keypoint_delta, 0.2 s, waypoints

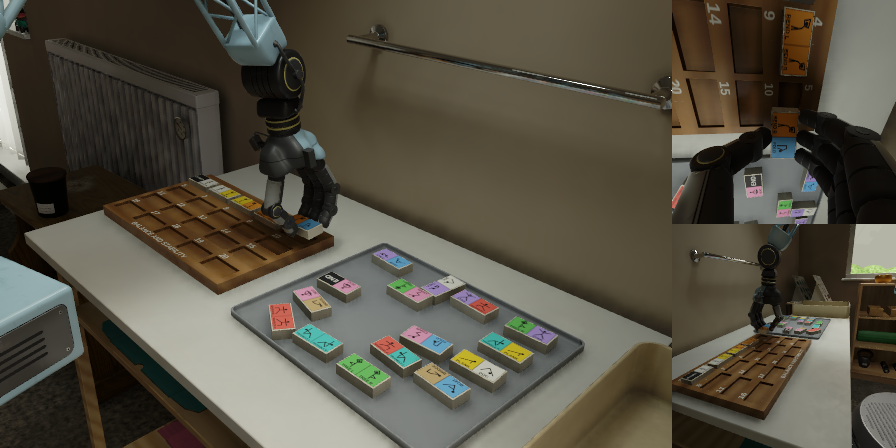R -57 532 1107, 16 99 5, 72 -15 68, 31, tips 0 -28 176, 30 27 178, 0 27 178, -30 26 178. Camera 1365, 1 44 90, 100 -1 0

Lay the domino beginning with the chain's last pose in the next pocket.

R489505527514498514494500495t500513496i500493498m500492498r500491497
